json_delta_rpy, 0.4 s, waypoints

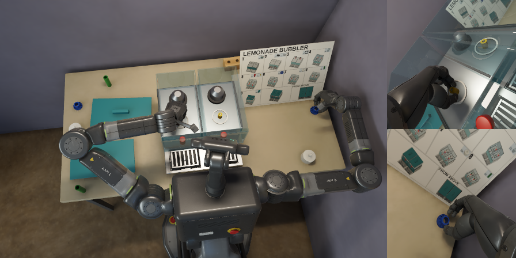R 471 -579 52, -7 0 -100, 100 1 -7, 29, tips 15 25 125, 24 69 125, 7 69 126, -10 40 66, -22 39 59. L 422 88 189, -1 2 -100, -91 42 2, 16, tips 15 -32 124, 23 -63 125, 6 -63 125, -10 -41 60, -22 -40 54. Base. Camera -74 98 1343, 36 -5 -93, -12 -99 1

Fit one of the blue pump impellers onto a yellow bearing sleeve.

{"right": {"position": {"x": 0.0, "y": 0.4, "z": -7.7}, "grip": 0.35, "thumb": {"thumb_x": 0.0, "thumb_y": -2.0, "thumb_z": 0.0}, "index": {"index_x": 0.0, "index_y": 3.0, "index_z": 0.0}, "middle": {"middle_x": 0.0, "middle_y": 3.0, "middle_z": 0.0}, "ring": {"ring_x": -0.1, "ring_y": 0.1, "ring_z": -0.3}, "little": {"little_x": 0.2, "little_y": 0.0, "little_z": 0.0}}, "left": {"position": {"x": 0.0, "y": -0.7, "z": 8.0}, "grip": 0.18, "thumb": {"thumb_x": 0.0, "thumb_y": 0.7, "thumb_z": 0.0}, "index": {"index_x": 0.0, "index_y": -0.8, "index_z": 0.0}, "middle": {"middle_x": 0.0, "middle_y": 0.1, "middle_z": 0.0}, "ring": {"ring_x": 0.0, "ring_y": 0.0, "ring_z": 3.0}, "little": {"little_x": -0.2, "little_y": 0.1, "little_z": 4.2}}, "base": {"forward": 0.1, "left": -0.3, "turn_left": 0.0}}
